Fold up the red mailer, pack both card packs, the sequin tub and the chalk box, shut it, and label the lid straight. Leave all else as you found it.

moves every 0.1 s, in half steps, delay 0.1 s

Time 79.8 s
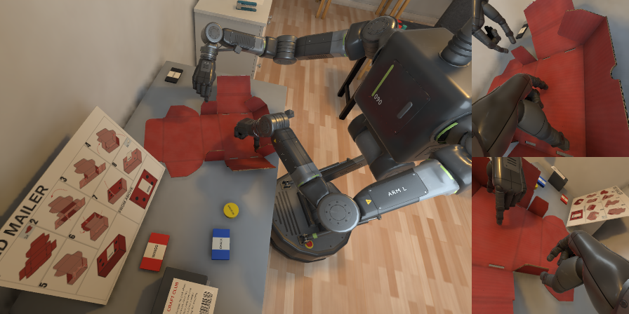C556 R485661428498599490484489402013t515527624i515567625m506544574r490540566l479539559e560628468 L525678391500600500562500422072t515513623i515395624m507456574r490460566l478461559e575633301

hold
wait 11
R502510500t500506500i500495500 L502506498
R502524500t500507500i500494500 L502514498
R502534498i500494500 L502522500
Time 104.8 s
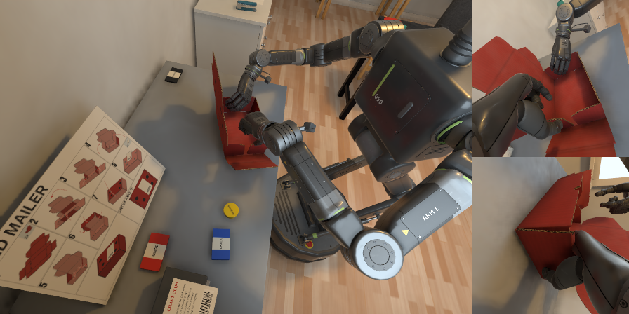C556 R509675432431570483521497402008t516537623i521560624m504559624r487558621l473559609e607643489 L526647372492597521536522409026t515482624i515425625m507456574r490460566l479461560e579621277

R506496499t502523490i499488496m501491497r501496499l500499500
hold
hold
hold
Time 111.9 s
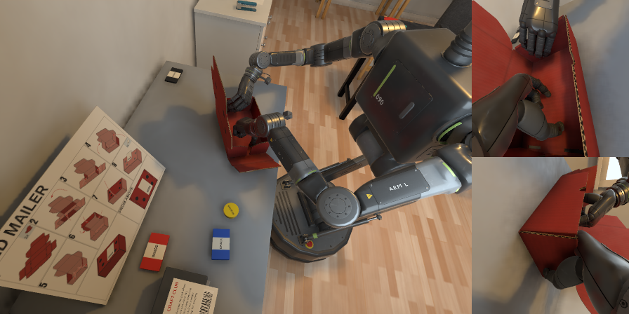C556 R509677433430570486521502402005t513537623i520557624m504557625r487557622l472557609e606643489 L525680394500600500557500418035t516486624i515416625m507457573r490459565l479461558e572630303

R502522500497498507500t503505499r500499500
Ri501500500
Rt502504499
Rm500499500
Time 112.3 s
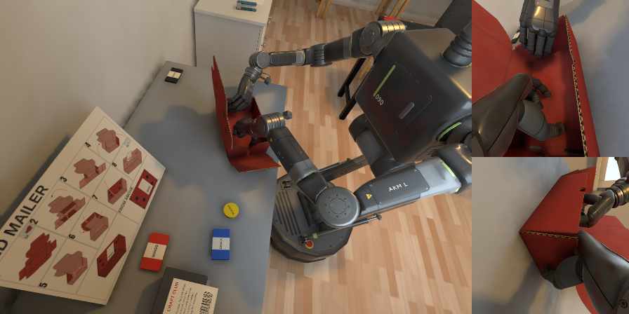C556 R509677433430570485521501402007t514536624i521558624m504558625r487557622l472557609e606643489 L525680394500600500557500418035t516486624i515416625m507457573r490459565l479461558e572630303

Rt502504499r500498499
Ri499500500
R502524498t503511497i499497499m500497499
R500526498501500504500t504520492i499491497m500494498r501497499
R500528498503502504500t502510497i500496499m500497499r500498499
Rt500499500i501501500m500501500r499500500
R502528498501500504500t500498500i501502500m500502500r500501500l500501500
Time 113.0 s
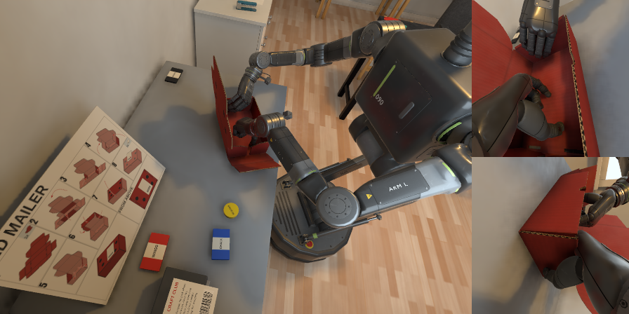C556 R509677433430570487520502402005t513537623i521557624m504557625r487557622l472557609e606642489 L525680394500600500557500418035t516486624i515416625m506457573r490459565l479461558e572630303

Rt500497500i500503500m500502500r500502500l500502500
Rt501497500i500503500m500503500r501503500l500503500
Rt501497500i500503500m500503500r500503500l500504500
Rt501494500i500506500m500507500r500509500l500508500
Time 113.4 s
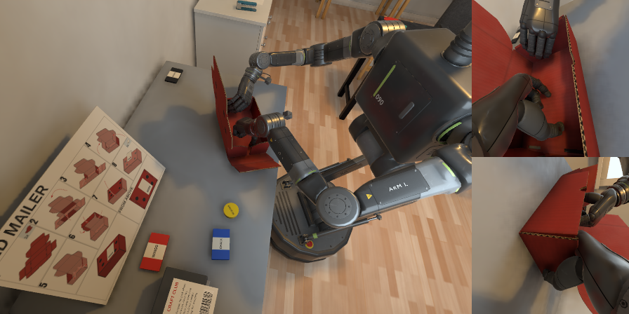C556 R509678433431571487520502402011t513534623i521560624m504560625r487559622l472559609e606642489 L525680394500600500557500418035t516486624i515416625m507457573r490459565l479461558e572630303

Rt501494501i500505501l500508500
Ri500504501r500505500l500507500
hold
Ri500501500
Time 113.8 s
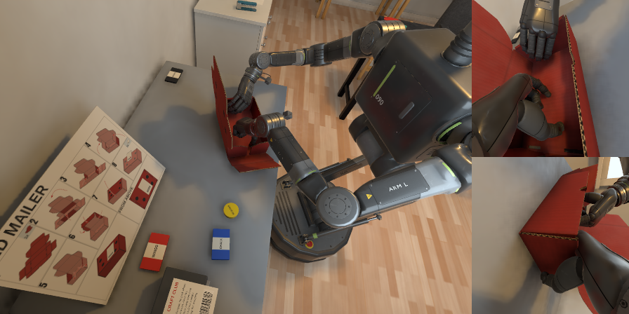C556 R509678433431572487520502402024t514527624i521566625m504566625r487568622l472568609e606642489 L525680394500600500557500418035t516486624i515416625m507457573r490459565l479461558e572630303

R500528498
R500520498497496507500t501495500i500505500m500505500r500505500l500505500
R500508500493492507500t501490500i500510500m500511500r500510500l500510500
R498492502491490508500t500490500i500510500 L499508494
R496478503490490504500l500506500 L499494494
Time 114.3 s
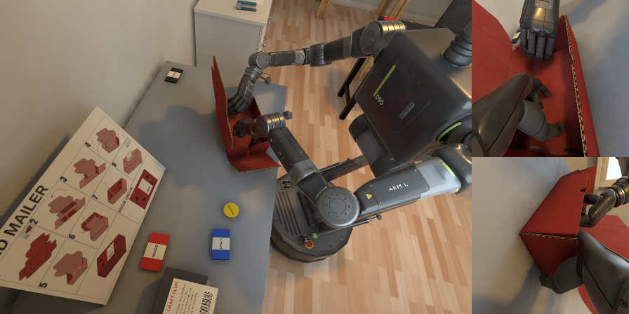C556 R510678432432571484523500403039t515520625i521574625m504574625r487575622l472577609e606642489 L525680394500600500557500418035t516486624i515416625m507457573r490459565l479461558e572630303

R496456503494496491500t500498500i500501500m500501500l500501500e482476515 L499466494
R498430498498506478500t500494500i500505500m500505500r500506500l500506500 L499428496l500500501
R499418494503514469500m500505500 L501398496t499502500i499499500m500500501r500500501
R501422492504518463500 L503390495502502502500
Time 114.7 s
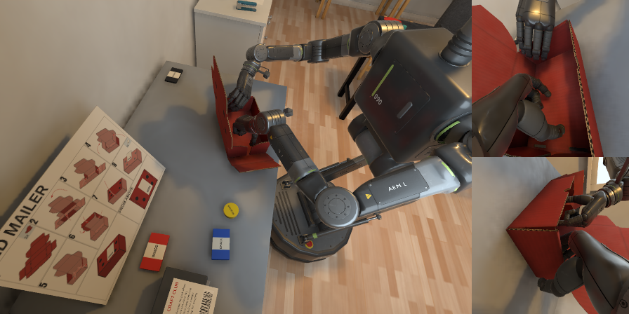C556 R509670433436575481524496403048t515515625i521578625m504578625r487579622l472581609e602638492 L524674393500600500556500417039t515491625i515415625m506457573r490459565l479461559e571627302

R502434487504520463500 L507396483507506503500i500499500
R507444481504520463500 L512406461516512507500e504468440
R515458469504518463500 L519424434520516511500
R521468460503518461500 L524448415523518514500
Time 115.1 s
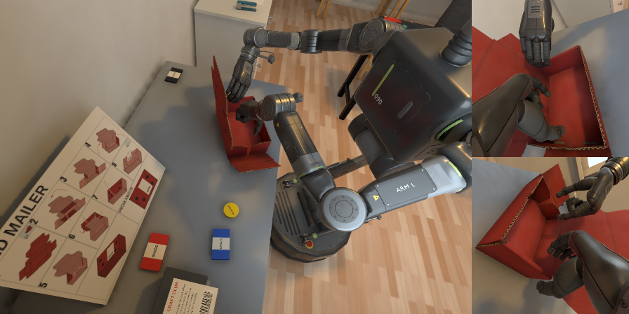C556 R510658431455589490510494401056t515511625i521582625m504582625r487583622l472585609e593630494 L525654391498600504553505416041t515492625i515414625m506457574r490459566l478461559e569620296

R526480453503518461500 L526468414520516513500
R528488450504520463500 L522480427516512507500
R528506450506518462500 L514488451509508505500
R528524450504518463500 L506494477504504501500
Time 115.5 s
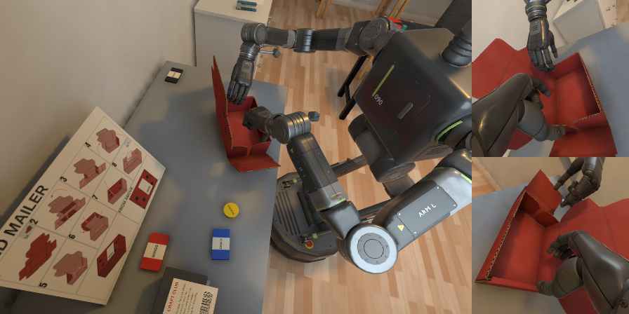C556 R515654423478597496496495400056t515511625i521582625m504582625r487583622l472585609e584629490 L529646376490598518543521412041t515492625i515414625m506457574r490459566l478461559e578620278

R523554459502516467500
R516584475502510479500
R508596488502504489500
R503586495
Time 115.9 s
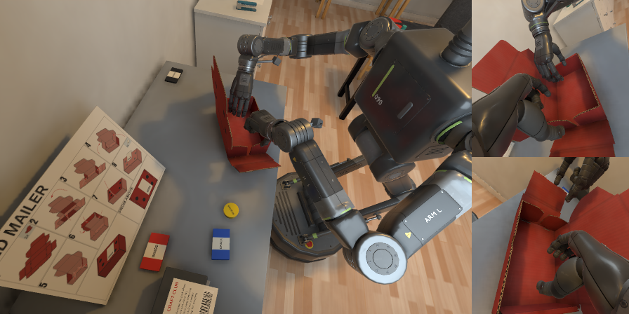C556 R520663416499600500486500401056t515511625i521582625m504582625r487583622l472585609e580634485 L529646373490597520542523412041t515492625i515414625m506457574r490459566l478461559e580620275

R502564498
R502546500
R502536500
R502534500
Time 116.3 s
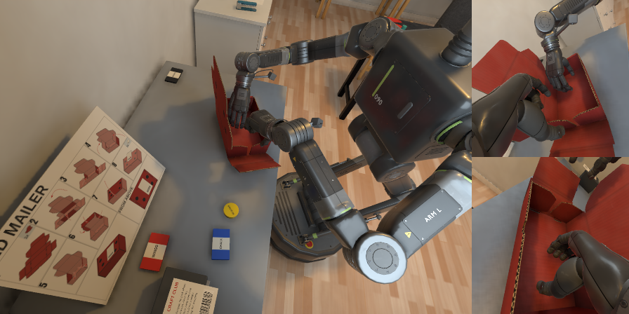C556 R520677415501600500485500401056t515511625i521582625m504582625r487583622l472585609e583638483 L529646373490597520542522412041t515492625i515414625m506457574r490459566l478461559e580620275

R502528498
R502522500m500501501
R502522502500500500500i499502501m500502501 L500500498
hold
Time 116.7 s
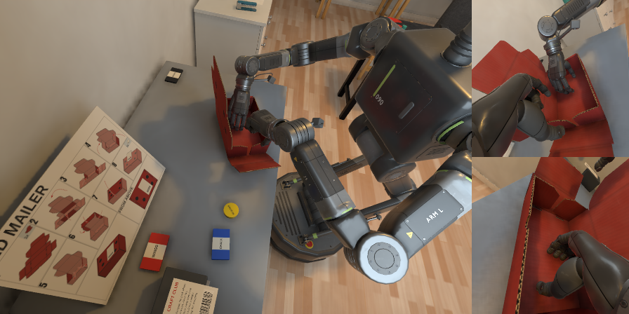C556 R520680415500600500485500401056t515510624i522581625m504581625r487583622l472585609e583639482 L530645373490597520542523412041t515492625i515414625m506457574r490459566l478461559e580620275

Ri499503501
Ri499504500m501503500
Rt500502500 Lt500502500i500497501m500500504r500501501
Lt500508500i502490501m499497520r500503512l501502505
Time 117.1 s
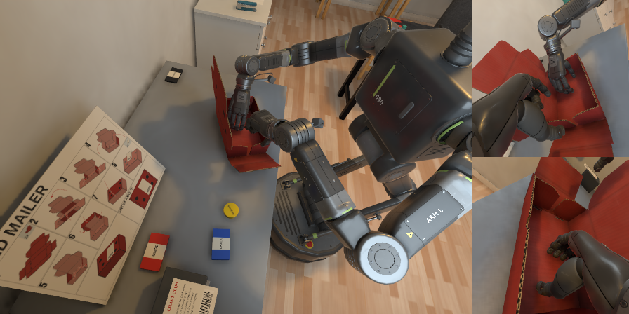C556 R520680415500600499485499401057t515510624i521581625m504583625r487583622l472585609e584639482 L530646373490597520542522412042t515492625i515414625m506457574r490459566l478461559e580620275

Ri499504500m500502501 Lt500515500i504488501m498477542r498492537l501500526
Lt500517499i505485498m498445544r497460553l497476546
R502522500i498505500 Lt500512498i504490498m499448528r496435540l492441538
Rt501502501 Lm500466507r498443516l492438515
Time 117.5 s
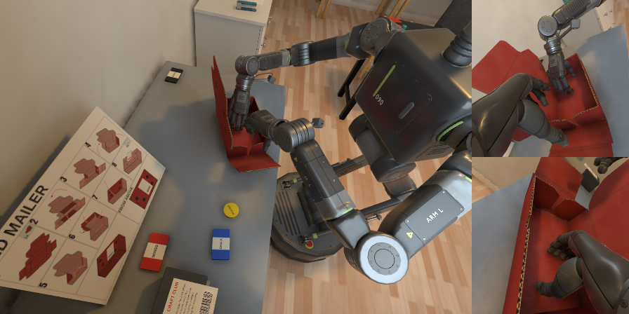C556 R520680415500600499485499401057t515510624i521582625m504583625r487583622l472585609e584639482 L530646373490597520542522412085t515509624i520398625m504420624r487438617l478451600e580620275

Lm500483500r501470499l496463497
Rm499501501 Lr501490498l500487495
L499500492t500498501i500503501m500504500r501501499l501506503
Ri501502500 L505504457t500492501i500509501m500511499r500508500l501505503
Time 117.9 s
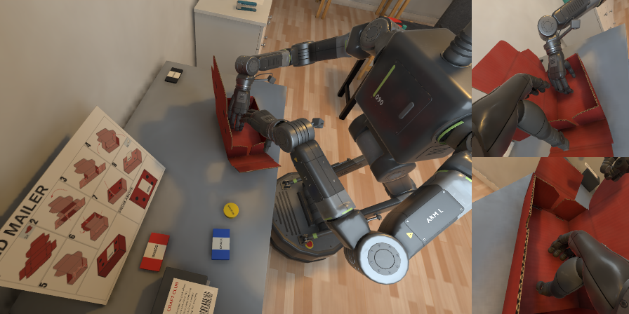C556 R520680415499600500485500401058t515510625i520584625m505583625r487583622l472585609e583639482 L530645373490597520542522412096t515512623i521395624m504395626r487394622l472399604e580620275

L512508415t500489501i500511501m500511500r500512500l501508504
Ri501501500 L514510384503498504500t500487501i500512500m500511500r500512500l500509503
L518510379506496511500i500511499m500512500r500512500l500511502
Rt500506499i501497500m499499500 L520510381509492517500i500511500m500512500r500512500l500511501
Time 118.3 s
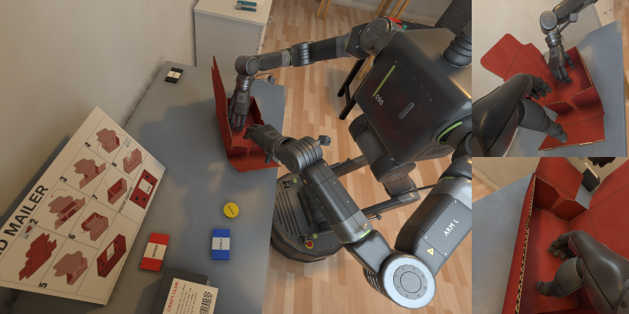C556 R520680415499600500485500401059t515510625i520585625m505583625r487583622l472585609e583639482 L532647357488597521542524413074t515498626i521409626m504410625r487408622l472411609e589620265

Rt500511499i501495500m500498500 L520514383509490519500t500497498i500512500m500512500r500512500l500509500
Rt501513499i500494500 L516534394509490519500t500492499i500507500m500505500r500510500l500503500
Rt501512499 L513558412507492517500t500490500i500505500m500505500r500505500l500502500e596496457
Rt500509500i500495500 L507588448506494513500t500488500i500504500r500503500e564514483
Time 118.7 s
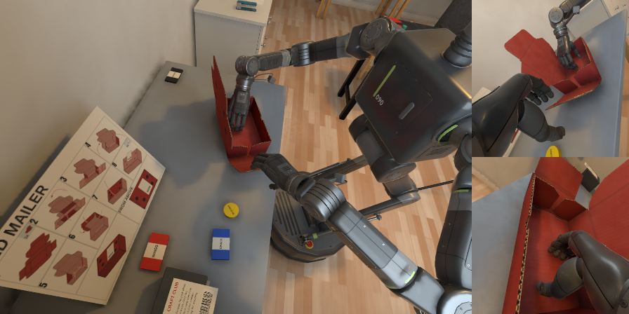C556 R520680415499600500485500401058t515510624i521584625m504582625r487583622l472585609e584639482 L535651335474593526543535417055t515491624i521421625m504422625r487422622l473421610e610619250

Rt500507500i500496500m500499500 L500598486505496507500t501494500i500505500m500503500e529530505
Rt500505500 L491572530507500505500t500499500i500502500m500501500
Rt500504500i500497500m500500501 L480520558509502507500t500499500
Rt500503500i500498500 L475476575505508507500t500489498i500505499m500503499
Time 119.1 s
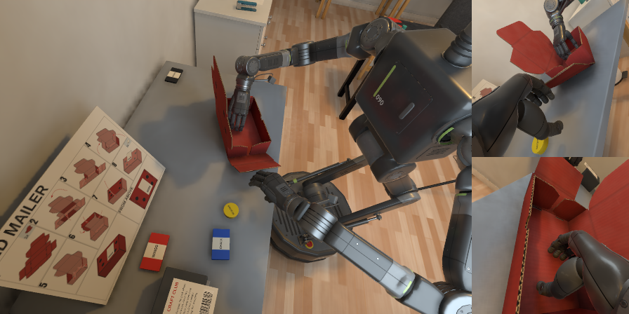C556 R520680415499600500485500401057t515510624i520584625m504582625r487583622l472585609e584639482 L535666334468590530543542420044t515484624i521426625m504425625r487424622l473422610e618624249

L471458578501514506500t500498500i500499500m500499500
Rt500502500m500501500 L468450583499520508500m500499500
L466450585500524510500t500504501m500498501
L465456591498526511500i500499500
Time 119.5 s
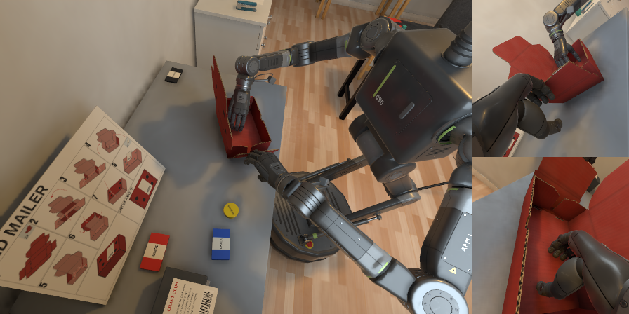C556 R520680415499600500485500401057t515510624i520584625m504581625r487583622l472585609e584639482 L530658349467588535532545417041t515481624i521425625m504425625r487424622l473422610e608628256

Ri500499501 L467466593493524509500m500499500
L471476588491520506500
L477486577486514502500e428486555
L481500566480508499500e434478552
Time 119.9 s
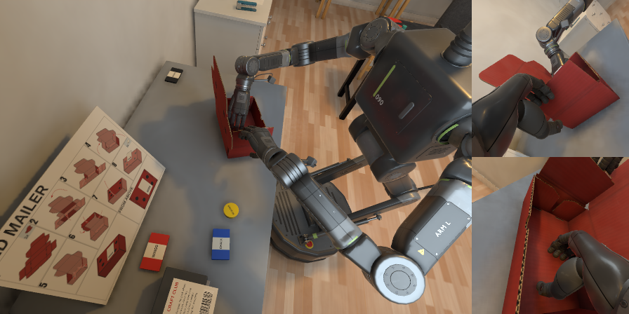C556 R520680415499600499485499401058t515510624i521584625m504582625r487583622l472585609e584639482 L524652367468588536517542411042t515482625i521425625m504425625r487424622l473422610e593629268

Rt500501501 L484516558473504497500
L488530547466498494500
L493540532464494494500t500499499i500499500r500501500l500501500
L497538517467490498500t500499500m500501501
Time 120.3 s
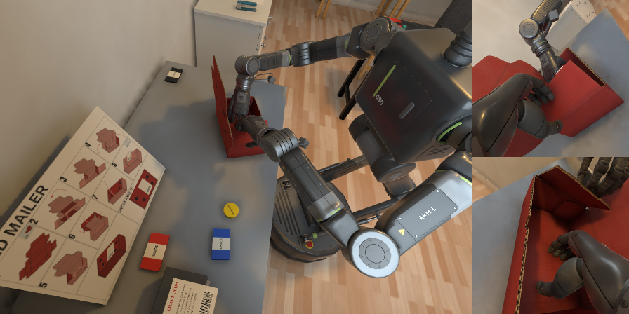C556 R520680415500600499485499401058t515510624i521584625m504582625r487583622l472585609e584639482 L522655376471594519516525404042t515482625i521426625m504424625r487424622l473422610e580624278

Rt500502500 L499534506472492503500m500501500
Rt500503500i500498500 L502528502477494506500i501501501
L502530500477494508500t500498500m500502500r500502500l500501500
L500544502474492513500t500497500i500501500m500501500l500502500
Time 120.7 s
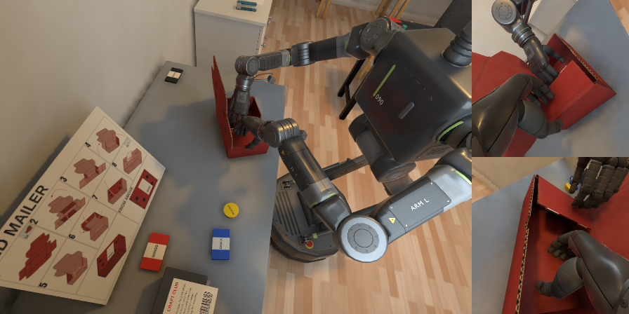C556 R520680415500600499485499401057t515511624i521584625m504582625r487583622l472585609e584639482 L522662377468595501521508402041t515481624i521423626m504426625r487425622l472423610e576623284

Rt500502500 L501560504471490519500t501490498i500505499m500503499r500503500l500503500
L501568508472490525500t501482496i499510498m500506499
Ri500498500 L504564510473490529500i500509499m500505499r500504500l500504500
Rt500501500 L503544504481494530500t500493499i500506499r500504500l500504500
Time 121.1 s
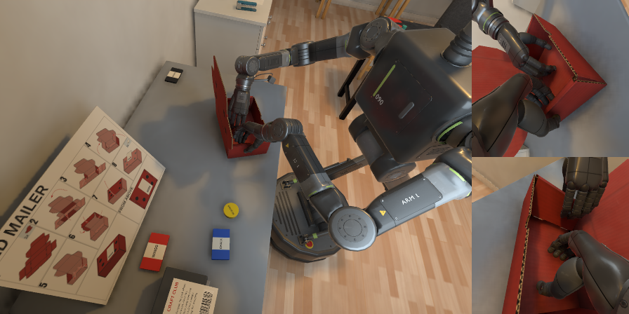C556 R520680415500600499485499401057t515511624i521584625m504582625r487583622l472585609e584639482 L522672378457588481527493404026t515471623i520429625m504430624r488428622l472426610e575626290

L500524500487498531500t502491499i500503500m500502500r500505500l500505500
L499510496497504527500t503489498i500503500m500502500l500504500
L501506494500506524500t503488497i500504500m500503500r500503500l500503500
L502504489505508517500t502487496i500506499m500504499r500503500l500503500
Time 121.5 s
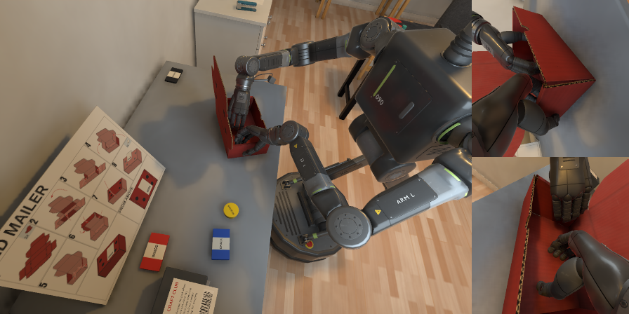C556 R520680415499600499485499401058t515510624i521584625m504582625r487583622l472585609e584639482 L522676377441577475530492405022t515469623i521431625m504433624r488434622l472431610e578632292

L500504488508510511500t502487496i500508498
L500502488509510505500t503487496i500510498m500505499r500502500l500502500
Rt500501501 L500500488509508503500t503487496i500511497
L500500490508506501500i500513497m500507498
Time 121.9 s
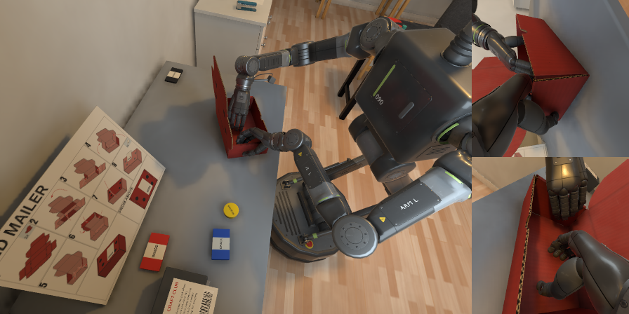C556 R520680415500600499485499401058t515511624i521584625m504583625r487583622l472585609e584639482 L522676376434573483524499403019t515465622i521429625m504432625r487436622l472434610e581634287

L498500490508506501500t503487496i499515496m500509497r500504499
Ri500498500 L498500490509508503500t503486496i499516496l500501500
L498498490511512502500t503485495m500510497r500505498
L500498488513512502500t503484494i500517495l500501500
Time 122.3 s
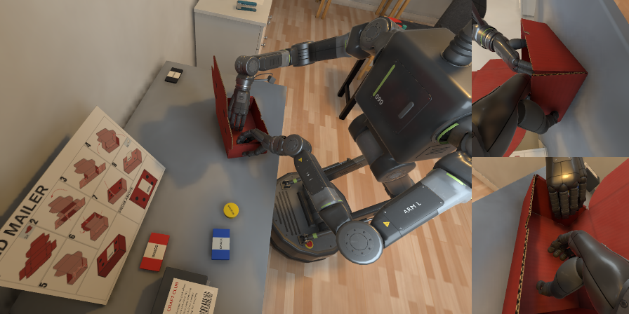C556 R520680415500600500485500401057t515511624i521585625m504583625r487583622l472585609e583639482 L522676376432573490519504402018t515464622i521430625m504433625r487436622l472435610e583634284

Rt500501500 L498498490514512502500t503483494i500517495m501511496l500501500
L499498492t503483493i500516495m501510496r501504499l500502500
L499496496
Lt503483493i499514496m500510496r501505499
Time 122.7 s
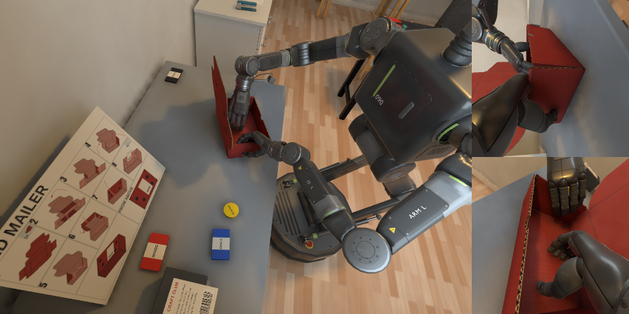C556 R520680415500600500485500401058t515510624i521584625m504582625r487583622l472585609e583639482 L522676375431573499513511401009t516460621i521435625m504436625r487438621l472437610e585633280

L500496498502502502500
Lt503483493i499513496l501502500
hold
Lt503482493m501508497r500505498l500502500
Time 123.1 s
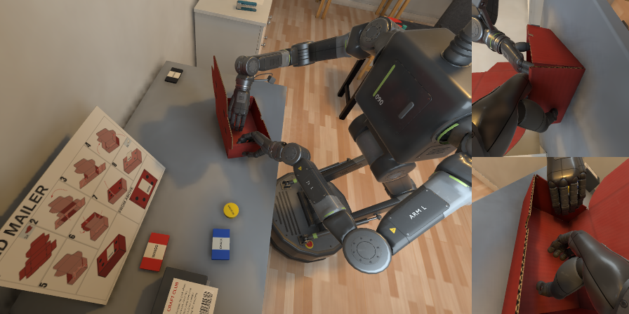C556 R520680415500600500485500401058t515510624i521584625m504582625r487583622l472585609e583639482 L522676375431573499513511401005t516460621i521439624m504439624r488439621l472438610e586633279

L500502500498498502500l500503499
L501512504493492505500i500511497m500508497e501514516
L499520506489488504500t502481492m500508497e500522524
L499528506488488502500
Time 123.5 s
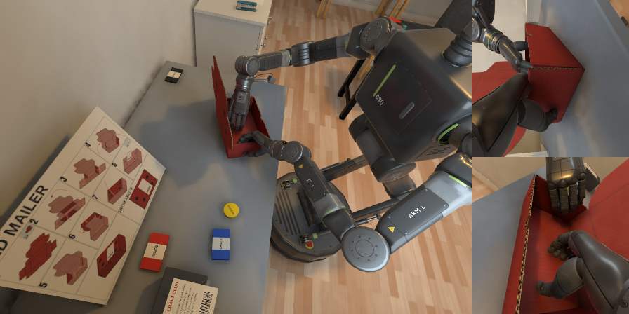C556 R520680415499600500485500401058t515510624i521584625m504582625r487583622l472585609e584639482 L522676375430571495516508402004t516460622i521441624m504440624r487440621l472439609e585634280

L499532504488488500500t504480492
L499536504486488500500t504478490i499510496m500506498r500502500
L498536502488490500500
hold
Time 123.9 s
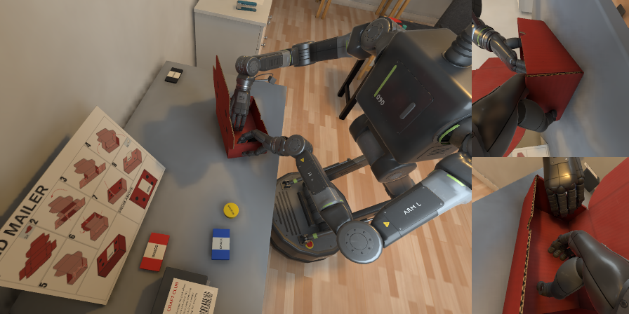C556 R520680415499600500485500401058t514510624i520584625m504582625r487583622l472585609e584639482 L523677376430570485523501403004t513461622i521442624m504441624r487440621l472440609e584636285

Lr501503499
hold
hold
L496532501t505484494i500506498m500504499r500502499
L496534501494498501500t505488496i500503499m500502499r500501500
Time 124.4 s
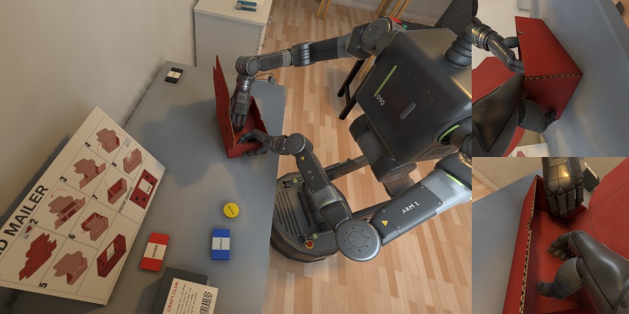C556 R520680415499600500485500401058t514510624i520584625m504582625r487583622l472585609e583639482 L523677376431570483524501403004t512461622i520442624m504442624r488441621l472440609e584637286

L496536501t505491497i500502499
L496534499494498501500t505493499i500501500m501501500
L496534499494498501500t505494499i500499500
L497530496t504495499m500499500
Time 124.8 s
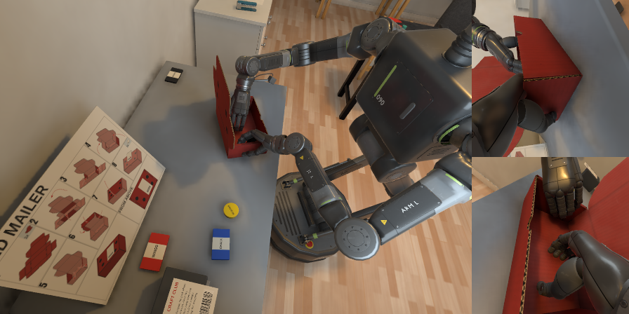C556 R520680415499600500485500401058t514510624i520584625m504582625r487583622l472585609e583639482 L523678376432571483525500403006t512464623i520443624m504442624r488442621l472441609e583637287

L497526496495500507500t504495499i500498501
L497522494496502511500t504495499l500499500
Lt503496499
L497522494i500499500
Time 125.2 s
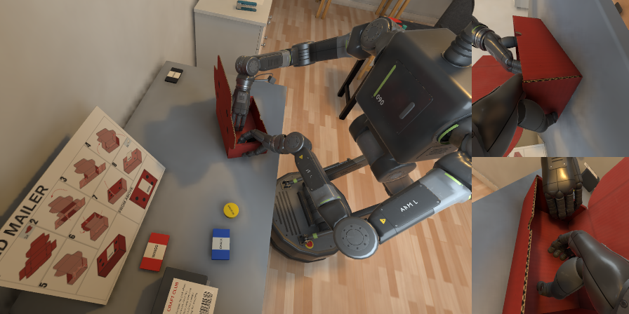C556 R520680415499600500485500401058t515510624i520584625m504582625r487583622l472585609e583639482 L523678376432571482525500403009t513465624i521441625m504441624r488442621l472441609e584637287

Lm500500501
Rt500501501
Lt502496499
hold
hold
Rt501502500 Li500501500
Rt501503500
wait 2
Rt500502500
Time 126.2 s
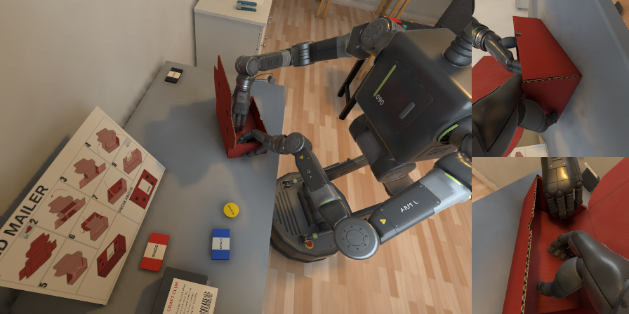C556 R520680415499600500485500401058t515511624i520584625m504582625r487583622l472585609e583639482 L522678376431571482525500403009t513465624i521441625m504441625r488442621l472440609e584637287

hold
hold
Rt500501501
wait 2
Rt501502500 Lt502495499m500501500
Rt501503500i501497501
Rt501504500
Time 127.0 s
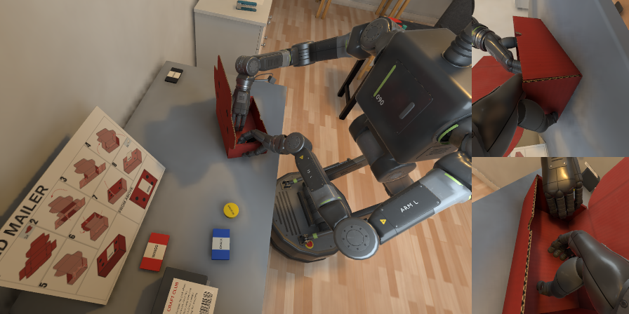C556 R520680415499600500485500401057t515511624i520584625m504582625r487583622l472585609e583639482 L522678376432571482525500403009t513465624i521441625m504442625r488442621l472440609e584637287

hold
Rt500503500
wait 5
Ri500498500
hold
hold
Rt500502500
R502518502 L497520496t502496499l500499500
R502506502 L497508496t502498500i500499501m500498500r500498500l500498500
R502484502t500501500 L497498496t502502500i500497500m500496500r500496500l500496500
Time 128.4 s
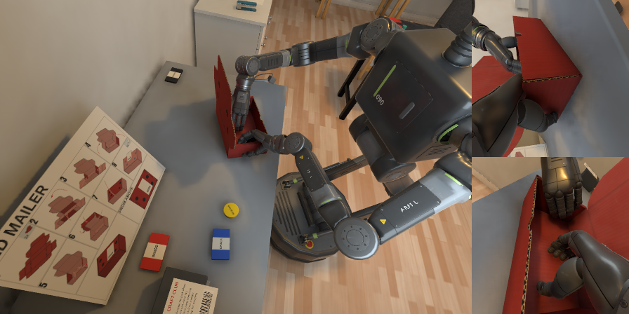C556 R520680415499600499485499401057t515511624i520584625m504582625r487583622l472585609e584639482 L522678376432571482525499403009t513465624i521441625m504442625r488442621l472440609e584637287

R502442502i501498500 L497492496t502504500i500497500m500495500r500495500l500495500
R498400502501498504500t501504500i501498500m500498500r500494500l500494500 L499486496500502502500t501505500
R497386507500494512500t501508500i500496500m500497500 L503482495506502487500
R495402515500490522500t500503500i500497500r500498500l500498500 L506480497511502472500t500501500
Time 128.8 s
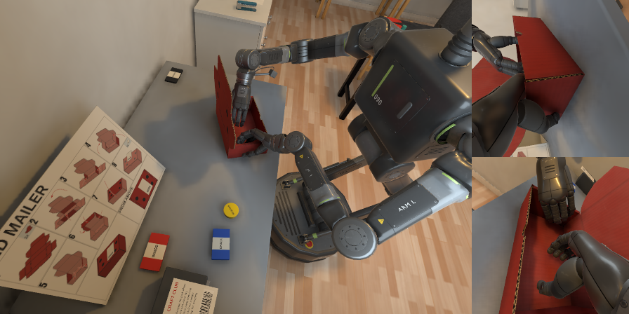C556 R520671416499600500485500401054t515512624i521582625m504582625r487582622l472584609e582636484 L522676376431570482524498403016t515468624i521438625m504437625r488437621l472435609e583637287

R485432531499486531500t500506500i500492500m500493500r500495500l500496500 L508480499514502463500
R477458545498484537500t500509500i500488500m500489500r500490500l500490500 L506480501516502461500
R474482549498484537500t500510501i500488500m500489501r500488500l501488500 L506482501516502461500
R476494547498484537500t500503500i500494500m500496500r500494500l501495500 L506484499515502459500
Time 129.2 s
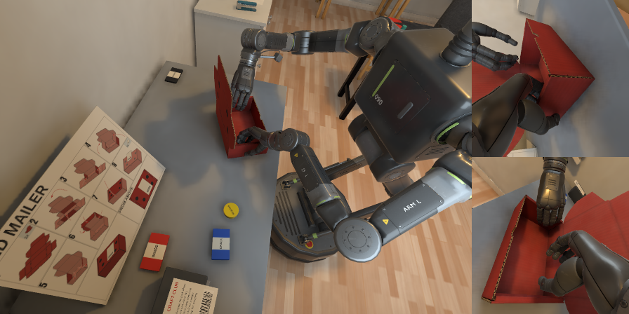C556 R516656421481598498494497400038t515521624i521573626m504574625r487574622l472576609e583630489 L524673376447584489523501403017t515470624i521437625m504437625r488436621l472434609e580630284

R477506545498482537500t500503500i500497500m500495500r500497500l500497500 L508484497515502459500
R481520540498482537500t500504499i500497500m500499500l500499500 L506482499515502459500
R487538529498482537500t500499500i500499500 L506484499516502461500
R493552519499484539500t500501500i500499500m499500500 L506486499514502465500t500497500i500502500m500503500r500503500l500503500e489480504
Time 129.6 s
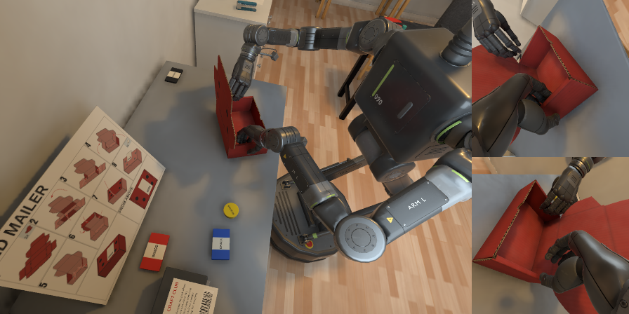C556 R510657430458590493506496400025t515527624i521566626m504567625r487567622l472569609e591628495 L526671376472596498522505403017t515469624i521437625m504437625r488436621l472434609e576623283

R500564510499484539500i500501500m500498500 L506490499508502478500t500496500i500503500m500505500r500504500l500504500e492488503
R505570505500484536500m500498500 Lr500504500l500505500
R506570501499486531500 Lt500497500i500503500m500505500r500504500l501504500
R504564499500490524500 Lt500497500i500503500m500505500r500504500l501504500
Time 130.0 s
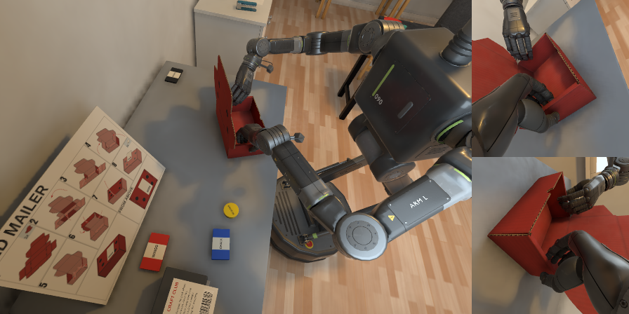C556 R509668433438577487518498402023t515528624i521566626m504566625r487567622l472569609e601634494 L527669377488599504522507403011t515466624i521440625m504441625r488440621l472438609e575621284

R504554497503496516500 Li500503500m500502500r500504500l500504500
R503542495 Lt500501500i501504500m500499499r500504500l500504500
R503532495504502501500 L502504498r500499500l500504500
R504532497504504499500 L500506498t500498500i500499500m500502500r500501500
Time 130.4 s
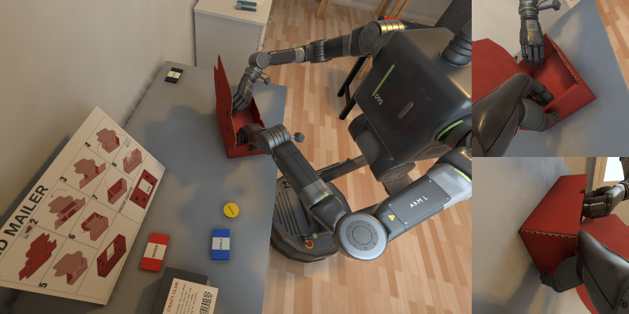C556 R509677432429569485522501402023t515528624i521566626m504566625r487567622l472569609e606639491 L527669377488599504522507403008t515466624i521443625m504443626r488443622l472443609e575621284

R502530500 Lt500492498i499502499m500504500r500502499l501500500
R500526500501500506500 L498506498t501487496i499505498m500505499r500502499l501501500
R498520500497496509500 Lt501485495i500507497r500502499
R500516500 Lm501505498
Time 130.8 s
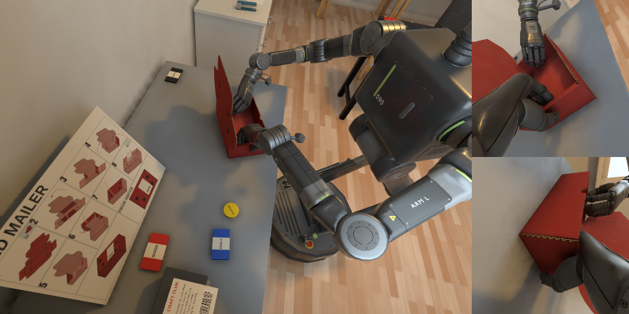C556 R509678432431572488520502402023t515528624i521566626m504566625r487567622l472569609e605639491 L527669377488599504522507403005t515464624i521444625m504444625r488444621l472443609e575621284

R500516500495496509500 Li500506498l500502499
hold
Lm500504498
hold
